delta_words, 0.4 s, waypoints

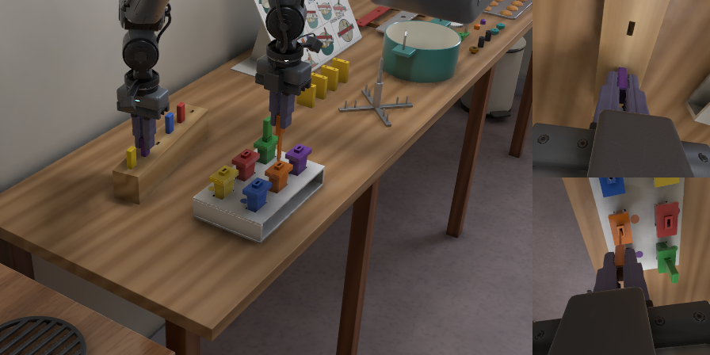R 59 762 1429, 0 100 0, -85 0 52, 11. L -219 869 1510, 0 100 0, 93 0 -36, 11. Base. Camera 969, 2 53 85, 100 -4 0

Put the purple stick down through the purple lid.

R right 2 down 2 away 3 cw 1 close 11 L right 0 tipaway 0 close 11
